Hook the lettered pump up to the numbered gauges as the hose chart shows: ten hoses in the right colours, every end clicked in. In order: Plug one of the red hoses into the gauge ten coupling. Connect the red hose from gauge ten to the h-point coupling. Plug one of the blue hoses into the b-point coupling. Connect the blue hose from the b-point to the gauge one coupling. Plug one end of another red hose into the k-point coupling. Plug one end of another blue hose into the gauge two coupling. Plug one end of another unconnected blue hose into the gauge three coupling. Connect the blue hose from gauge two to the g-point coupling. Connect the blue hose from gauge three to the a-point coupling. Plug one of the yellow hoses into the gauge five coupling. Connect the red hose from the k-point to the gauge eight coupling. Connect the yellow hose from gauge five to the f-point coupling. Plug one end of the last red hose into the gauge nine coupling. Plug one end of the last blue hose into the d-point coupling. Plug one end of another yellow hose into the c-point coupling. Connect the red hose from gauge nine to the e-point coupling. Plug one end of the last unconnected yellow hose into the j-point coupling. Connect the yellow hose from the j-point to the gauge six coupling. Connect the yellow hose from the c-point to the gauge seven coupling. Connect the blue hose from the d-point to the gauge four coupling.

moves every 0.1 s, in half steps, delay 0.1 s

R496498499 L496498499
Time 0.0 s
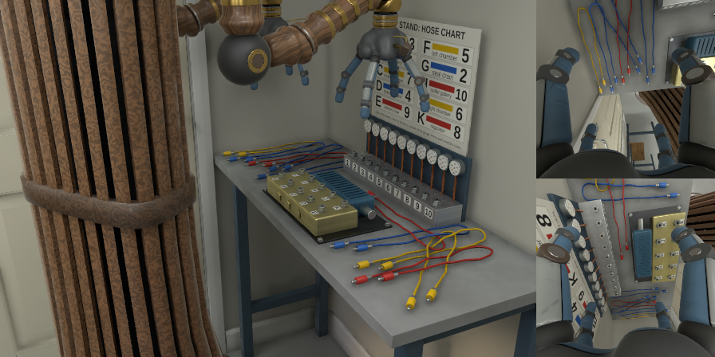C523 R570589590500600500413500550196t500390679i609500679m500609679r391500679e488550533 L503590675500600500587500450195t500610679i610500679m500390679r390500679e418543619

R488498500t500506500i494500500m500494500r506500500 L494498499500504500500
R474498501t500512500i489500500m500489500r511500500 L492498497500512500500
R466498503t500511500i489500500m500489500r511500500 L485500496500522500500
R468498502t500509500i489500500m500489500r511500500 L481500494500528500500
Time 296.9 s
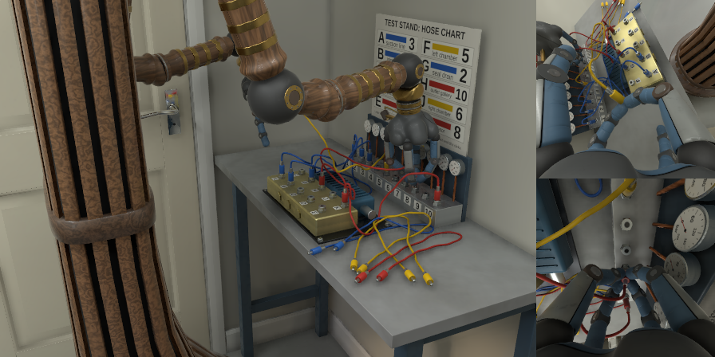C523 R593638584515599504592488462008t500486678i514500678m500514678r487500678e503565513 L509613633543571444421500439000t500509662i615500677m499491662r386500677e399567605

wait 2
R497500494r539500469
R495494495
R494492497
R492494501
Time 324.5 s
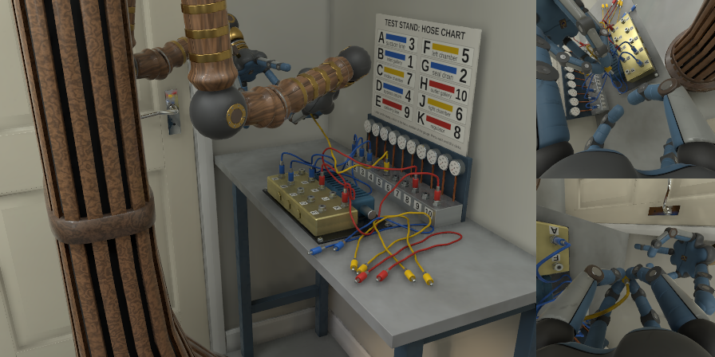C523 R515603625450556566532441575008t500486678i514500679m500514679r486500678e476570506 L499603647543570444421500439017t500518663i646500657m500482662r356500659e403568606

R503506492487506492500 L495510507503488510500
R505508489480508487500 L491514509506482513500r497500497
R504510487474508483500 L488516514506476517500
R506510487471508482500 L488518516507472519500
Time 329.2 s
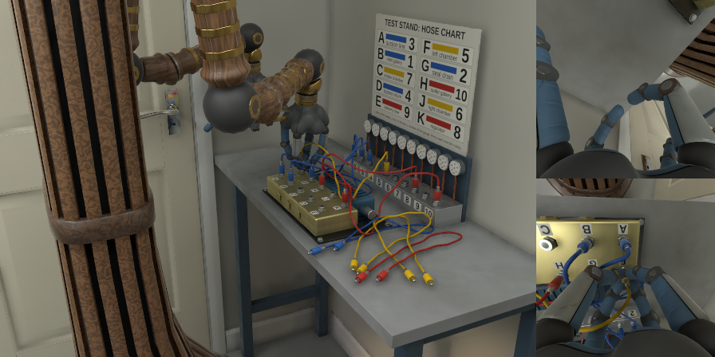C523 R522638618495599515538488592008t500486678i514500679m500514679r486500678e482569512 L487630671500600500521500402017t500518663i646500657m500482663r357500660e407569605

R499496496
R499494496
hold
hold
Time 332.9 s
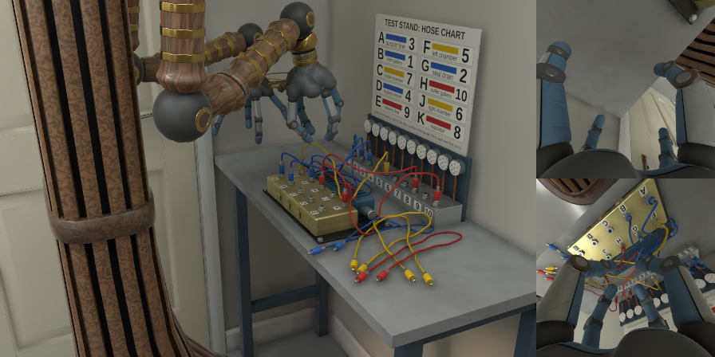C523 R532607588520598508582479553052t500464679i536500679m500536679r464500679e460570502 L487630671500600500521500402157t500589684i617500676m500412684r383500676e407569605

Lt500513496
hold
Lt500502499
Rt500491503i514500504m500509503r487500504 Lt500500499
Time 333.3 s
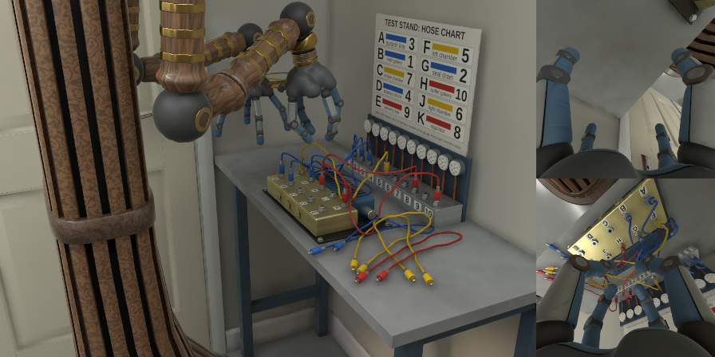C523 R532607588520598508582479553052t500464679i536500679m500536679r464500679e460570502 L487630671500600500521500402195t500610679i610500679m500391679r390500679e407569605

Rt500470507i543500507m500531507r458500508
Rt500445505i587500493m500556504r413500493 Lt500499500
Rt500440498i590500479m500562497r409500479
Rt500456493i567500473m500546493r432500473
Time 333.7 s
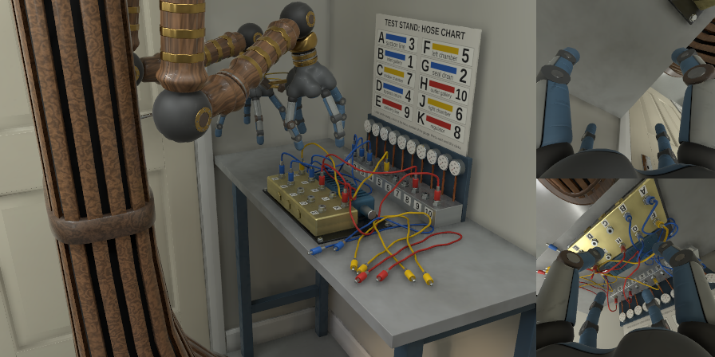C523 R532607588520598508582479553132t500423686i595500684m500575686r405500684e460570502 L487630671500600500521500402195t500610678i610500679m500391679r390500679e407569605

Rt500477494
Rt500491497i514500489r487500490
Rr495500495
Rt500504500m500499499
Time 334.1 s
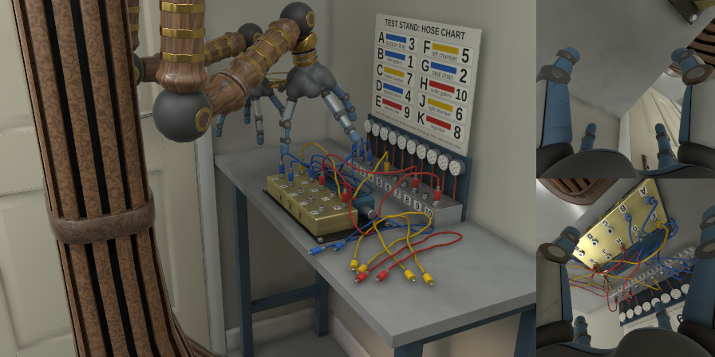C523 R532607588520598508582479553196t500390679i644500659m500609679r356500659e460570502 L487630671500600500521500402195t500609679i610500679m500391679r390500679e407569605

Rt500516504m500483504
Rt500529507m500481505
Rt500529506m500481504
Rt500529504m500481503
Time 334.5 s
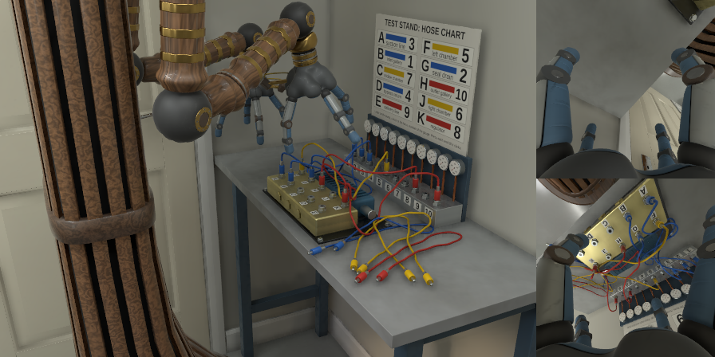C523 R532607588520598508582479553164t500411684i646500658m500594683r359500662e460570502 L487630671500600500521500402195t500609679i610500679m500391679r390500679e407569605

Rt500529501m500483502
Rt500529499m500485502
Rt500523498m500487502
Rt500516496m500487502
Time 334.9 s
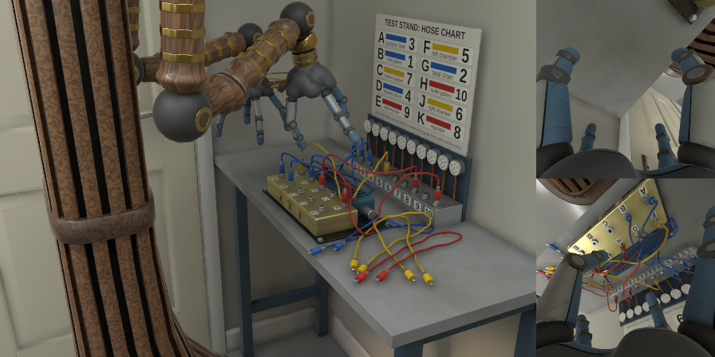C523 R532607588520598508582479553108t500448686i646500658m500575685r359500662e460570502 L487630671500600500521500402195t500609679i610500679m500391679r390500679e407569605

Rt500512495m500487501
Rt500510494m500486500
Rm500486500
Rm500487500
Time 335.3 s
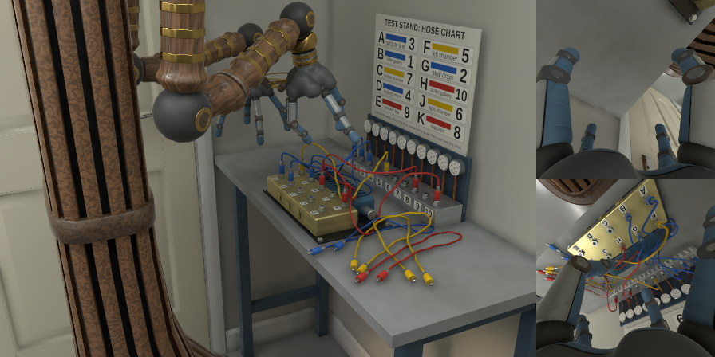C523 R532607588520598508582479553076t500464680i646500658m500559686r359500662e460570502 L487630671500600500521500402195t500609679i610500679m500391679r390500679e407569605

R501500496t500492497m500487493 L499498496t500497501i497500500m500502500r502500500
R509500479502506502500t500496491m500485482 L504492487499506496500t500492501i492500500m500508500r508500500
R518502457502514502500t500501487m500485478 L509484477499514492500t500488500i488500500m500511500r512500500
R528502438504518501500t500507487 L513478464496522486500t500490499i490500499m500510499r511500499
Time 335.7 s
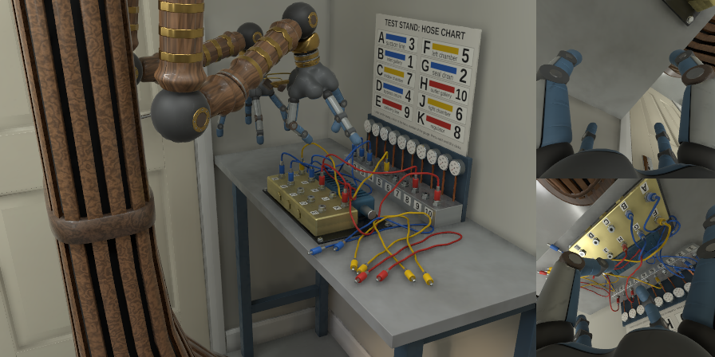C523 R533607585519598508584479550059t500461673i646500658m500540675r359500662e459570501 L488629669502600500518499402188t500604680i604500680m500396680r396500679e406569605

R536502423504522501500t500510492m500492492 L518474455496528484500t500493499i490500499m500510499r510500499e469494496
R541504416504526501500m500490498 L522472451498532482500t500495500i490500500m500511500r511500500
R543504414504526501500m500490499 L522470451496532482500t500495500i488500500m500512500r512500500
R543506414504526501500t500503500m500489499 L522470453496530482500t500494500i488500500m500512500r512500500
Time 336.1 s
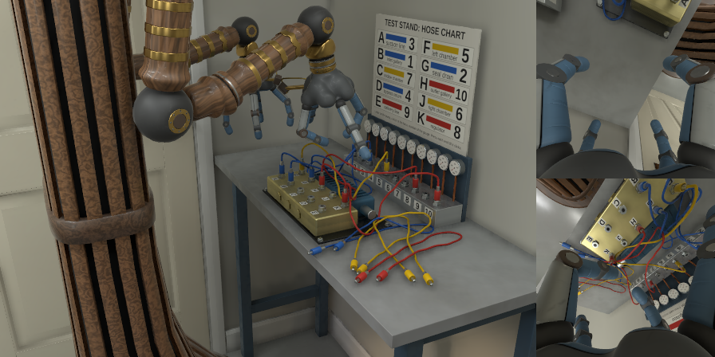C523 R542608568519598508592479533037t500471663i646500658m500528663r359500662e452569499 L493623660513599496495496400165t500594679i591500679m500409679r410500679e400567603

R543504414504528501500t500503500m500494499 L524472452496532482500t500493500i489500500m500512500r512500500
R543504414504528501500t500504500m500495500 L522472453495532480500t500492500i488500500m500512500r512500500
R543504414504528501500t500504500 L522470453495532480500t500491500i488500500m500512500r512500500
R541504414504526501500t500505500 L522472453496532482500t500491500i488500500m500512500r512500500
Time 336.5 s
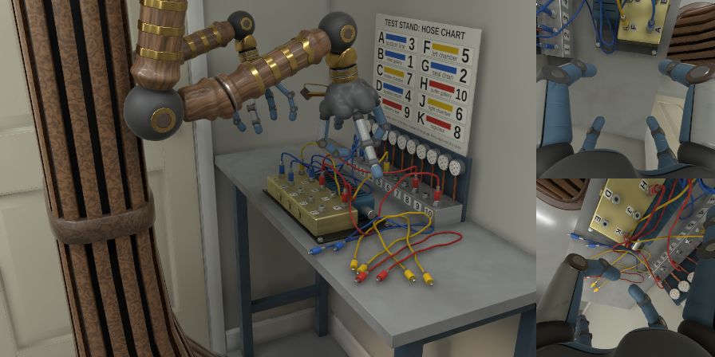C523 R551610549519598509597480513025t500475663i646500658m500520663r359500662e448568499 L498617649525596488471496405141t500585679i577500679m500424679r424500679e395566602

R541504414504526501500t500505500 L522472453496532482500t500491500i488500500m500512500r512500500
R538504422502524502500t500501499m500497498r495500496 L522472453494532483500t500491500i488500500m500512500r512500500
R533504433502522502500t500503498i496500503m500494496r497500498 L524470452493530481500t500491500i488500500m500512500r512500500
R525502448502516500500t500501500i501500500m499500500r495500496 L524470454495530480500t500489500i488500500m500512500r512500500
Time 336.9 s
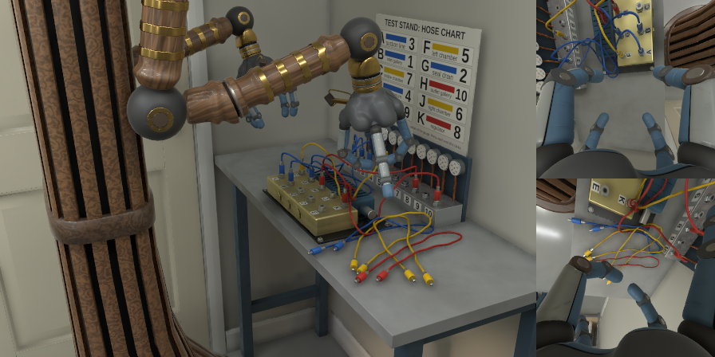C523 R560611531519598508598482493019t500480662i646500658m500518662r358500661e449568500 L504610638533592477447498415116t500573679i562500679m500438679r438500679e392565603

R515500464502510500500m500502501 L522472455496532482500t500488500i488500500m500512500r512500500
R507500479500506500500 L522472453496532482500t500488500i488500500m500512500r512500500
R503498490 L522472453496532482500t500488500i488500500m500512500r512500500
R499498496r498500498 L522472453495532480500t500488500i488500500m500512500r512500500
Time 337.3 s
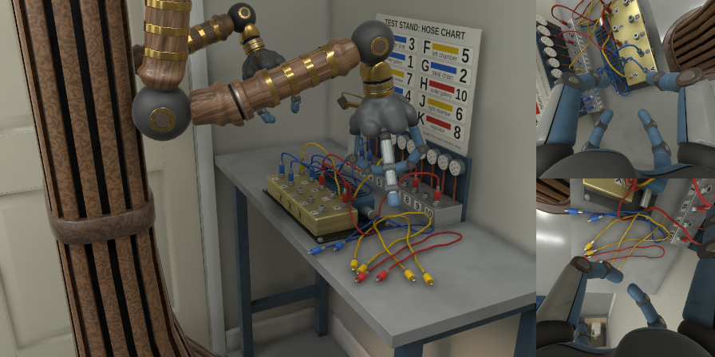C523 R564611524519598508597482486018t500481662i646500658m500518662r356500659e451568501 L510604627538586466428504430087t500559679i548500679m500452679r452500679e392565604

L524470454493532481500t500488500i489500500m500511500r506500500
L524470454494532483500t500488500i494500500m500506500r505500500
L524472454496532482500t500488500i496500500m500504500r504500500
L524472452496532482500t500498499i495500498m500505498r505500498
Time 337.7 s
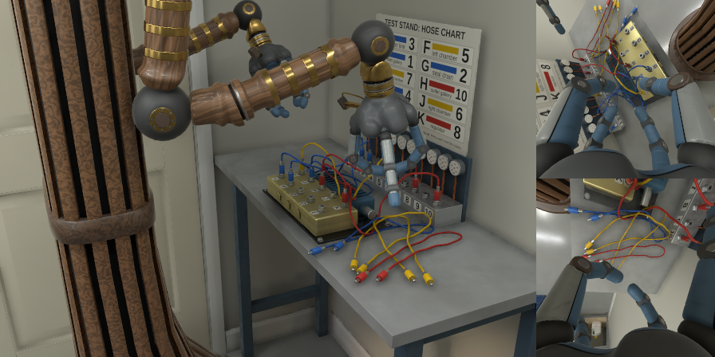C523 R564611524519598508597482486018t500481662i646500658m500519662r356500659e451568501 L515597617540579453414513450061t500544679i537500679m500463679r461500679e395566606

L522472453496532482500t500490496i482500493m500518493r519500493
L522472455496532482500t500496500i499500500m500499500r501500500
L524470454496532482500t500494499i494500498m500506498r506500498
L524470452496532482500t500504502i509500503m500491503r491500503
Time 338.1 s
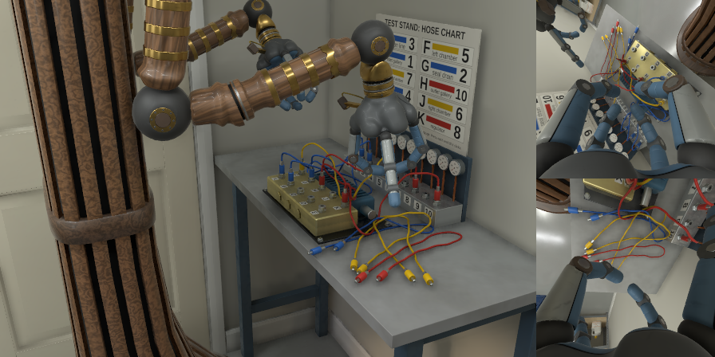C523 R564611524519598508597482486018t500481662i646500658m500519662r356500659e451568501 L521591606537572442407524472044t500535677i528500676m500471676r471500676e401568609

L524472454496532482500t500501500i504500501m500497501r497500501
L524472454496532482500t500500501i507500502m500494502r494500502
L526470452494532483500
L524470452496532482500m500497501r498500501
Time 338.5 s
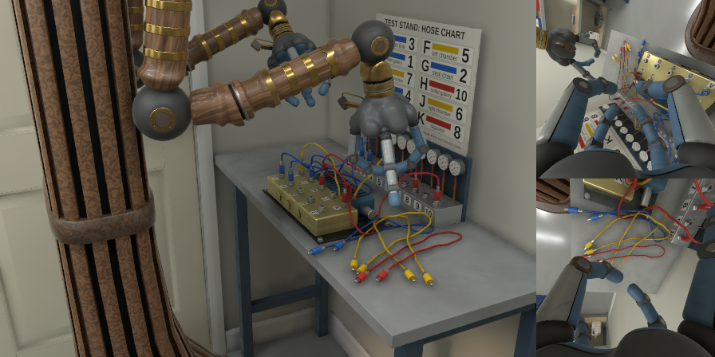C523 R564611524519598508597482486018t500481662i646500658m500519662r356500659e451568501 L526584595530566431407536494050t500536678i534500678m500466678r466500678e410569611

L524472452496532482500
L524472454496532482500
L524472454496530482500
L522472457496528482500
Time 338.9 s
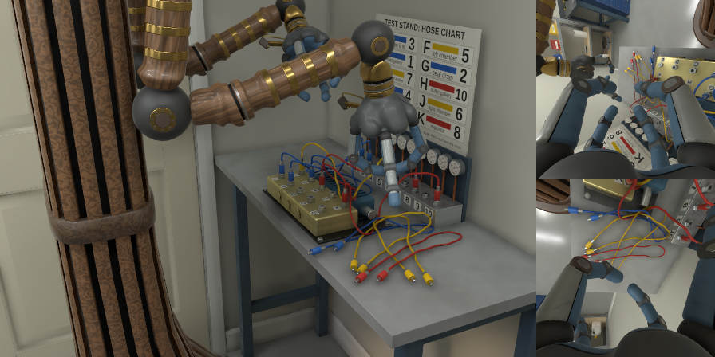C523 R564611524519598508597482486018t500481662i646500658m500519662r356500659e451568501 L532578584520560423414549515051t500536678i536500678m500464679r464500679e421570612

L521474461496526484500
L516482470496520488500
L509486479499514492500
L503492490499508496500
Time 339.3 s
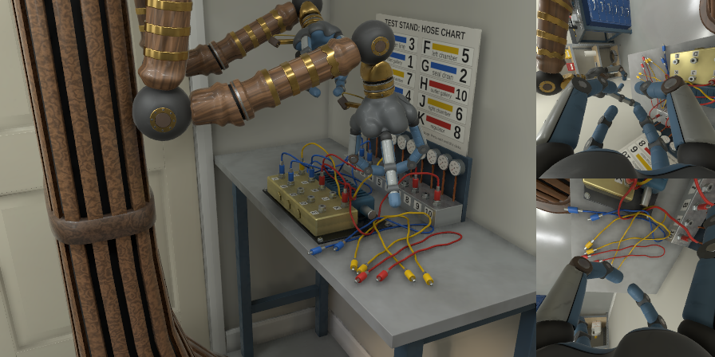C523 R564611524519598508597482486018t500481662i646500658m500519662r356500659e451568501 L536573576512556418423558528051t500536678i536500678m500464679r464500679e431570613

hold
hold
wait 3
R498500500 L496500501
hold
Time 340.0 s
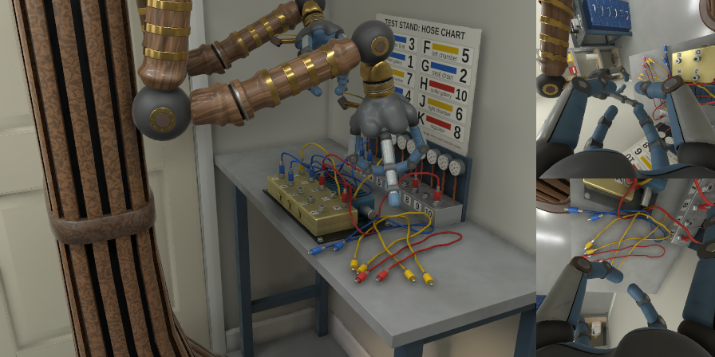C523 R564611524519598508597482486018t500481662i646500658m500519662r356500659e451568501 L536573575511556418425559530051t500536678i536500678m500464679r464500679e433570613

R496498501
hold
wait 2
Re505500489
hold
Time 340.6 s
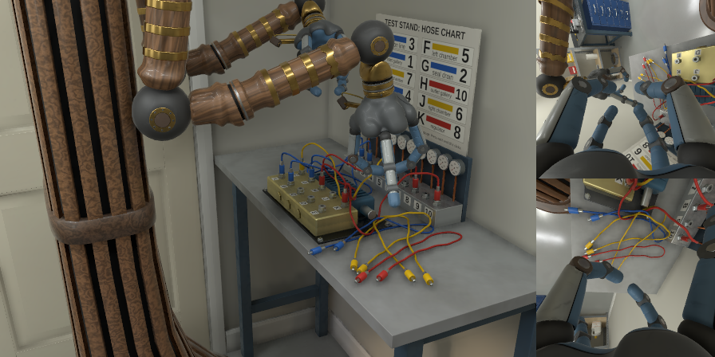C523 R563611524519598508597482486018t500481662i646500658m500519662r356500659e451568501 L536573576511556418425559530051t500536678i536500678m500464679r464500679e433570613

Re506502485
hold
R496502497500502500500e502500486
R488518485500508502500 L498498500
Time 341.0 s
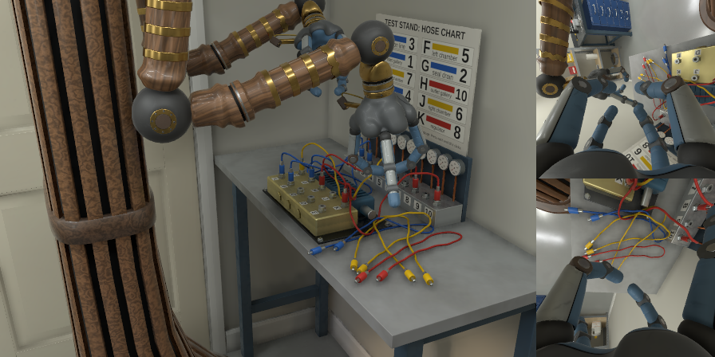C523 R563611524519598508597482486018t500481662i646500657m500519662r356500659e451568498 L536573575511556418425558530051t500536678i536500678m500464679r464500679e433570613

R478536473499516506500
R468550458499524508500
R463560452499528508500
R459566449499530510500e471492494
